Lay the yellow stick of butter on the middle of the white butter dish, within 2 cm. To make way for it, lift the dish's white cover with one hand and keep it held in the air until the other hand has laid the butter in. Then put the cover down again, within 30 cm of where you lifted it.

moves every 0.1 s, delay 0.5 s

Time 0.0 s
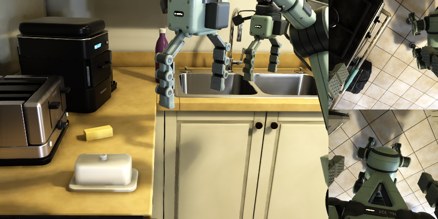C522 R567563471500600500570500571116e647525488 L513547379500600500570500571116e577526419

hold
R497501499501499501500
R493503497502498502500
R485506493503496504500
R476509489506493506500
R469511485508491509500e489500485
R464513482508489511500
R461515482508488513500e485504495
R460516482508488513500e485505497
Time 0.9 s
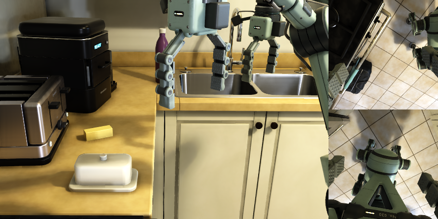C522 R565564470497600502569500573116e647525488 L513547379500600500570500571116e577526419

R460516481507489514500e488504493
R461516481506489515500e490503491
R462517482506488514500e491503492
R461518482506488515500e490503493
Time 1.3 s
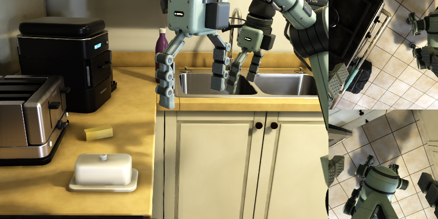C522 R550569463483598512557500582116e641525482 L513547379500600500570500571116e577526419

R461519482505488515500e490503494
R462520482504488515500e490504494
R463521482503488516500e490505494
R464522482502488516500e486509499
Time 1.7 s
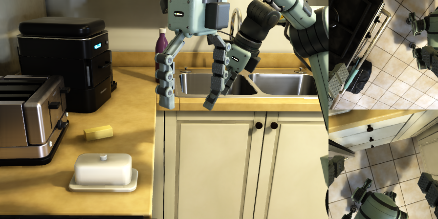C522 R533577455461590518542500591116e634528479 L513547379500600500570500571116e577526419

R465523483502488515500e483511500
R466524484501488515500e481513500
R471521485500490514500e482514502
R478517488500492511500e484513503
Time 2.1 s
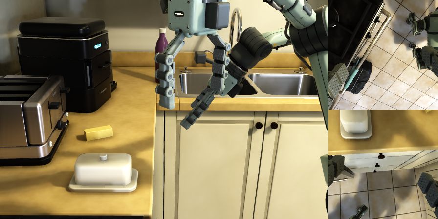C522 R513587446437576515522500597116e627530475 L513547379500600500570500571116e577526419

R485512492500494507500e488510503
R492507496500497504500e493507505
hold
R499500500500499501500
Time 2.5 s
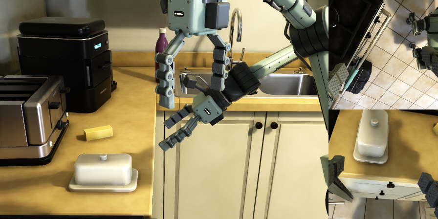C522 R500596440422562506507500600116e621535475 L513547379500600500570500571116e577526419

hold
hold
hold
R497502500
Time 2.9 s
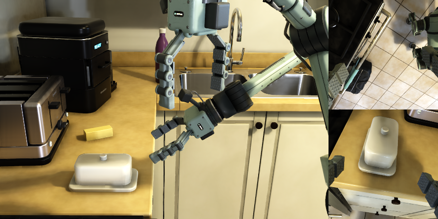C522 R494601437417555500500500600116e615539477 L513547379500600500570500571116e577526419

R493505500
R486510499e486514502
R480513498e479523506
R476515499499501501500e475530509
R474516499e475531505
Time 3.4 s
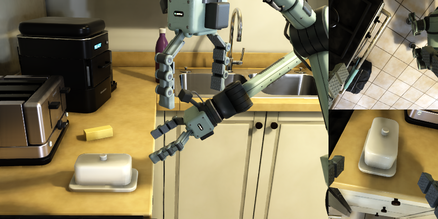C522 R494600437416555499499500600116e615540477 L513547379500600500570500571116e577526419

R475516499e478530501
R477514499e480530501
R481511499e484528503
R486509500e487525505
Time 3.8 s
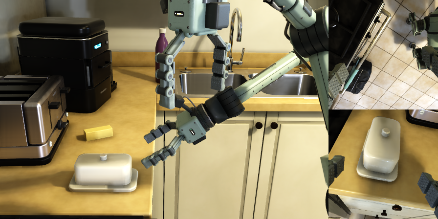C522 R487605436416555500499500600116e606550480 L513547379500600500570500571116e577526419

R493505500e491518505
R497502500e496510504
R499500501500500500500e499504502
Re500501501
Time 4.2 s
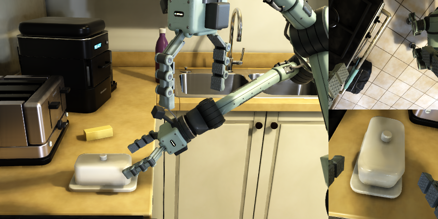C522 R476612436416555500500501600116e597563480 L513547379500600500570500571116e577526419

hold
R500500499500500500460
R500500499500500500460
R500500500500500500460
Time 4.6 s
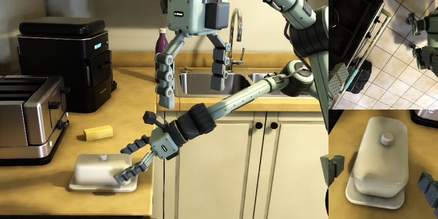C522 R473614436416554500500501600116e595568482 L513547379500600500570500571116e577526419

hold
hold
R500500500500500500460
R500500500500500500460
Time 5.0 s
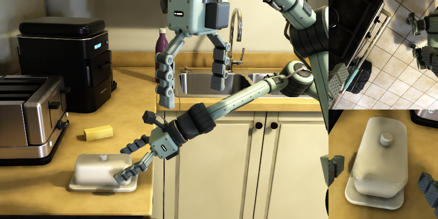C522 R473614436416555500500501600116e595568482 L513547379500600500570500571116e577526419

R500500500500500500460
R500500500500500500460
R500500500500500500490
R500500500500500500490
